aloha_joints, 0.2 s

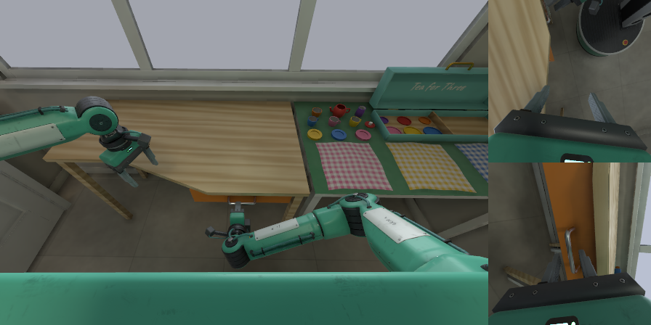R joints 45 13 -110 101 -19 -94 19, 457 23 677, 87 0 -50, 50 1 87, 37. L joints 89 67 -99 119 92 -78 -64, 475 309 909, -6 -13 -99, -91 42 0, 79. Torso joints 618. Base. Head 0 52. Camera 129 2 1402, 61 0 -79, 0 -100 0
[1.556, 1.171, -1.725, 2.074, 1.611, -1.361, -1.119, 0.72, 0.781, 0.232, -1.924, 1.757, -0.336, -1.635, 0.331, 0.33, 0.618, 0.000, 0.000, 0.000, -0.002, 0.907]

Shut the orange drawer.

[1.556, 1.171, -1.725, 2.074, 1.612, -1.361, -1.119, 0.72, 0.774, 0.246, -1.924, 1.812, -0.338, -1.665, 0.320, 0.36, 0.618, 0.000, 0.000, 0.000, -0.002, 0.907]
